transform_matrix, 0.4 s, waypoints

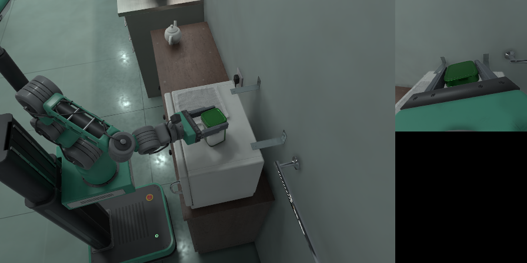R 556 -95 1254, 96 20 -19, 22 -98 4, 77. Camera 367 -656 2020, 11 56 -82, 96 -27 -5
matrix: 0.173 0.216 0.961 0.556 0.083 -0.975 0.204 -0.095 0.981 0.044 -0.186 1.254; gripper: 0.077

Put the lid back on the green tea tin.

matrix: 0.098 0.218 0.971 0.556 0.022 -0.976 0.217 -0.096 0.995 0.000 -0.101 1.246; gripper: 0.068
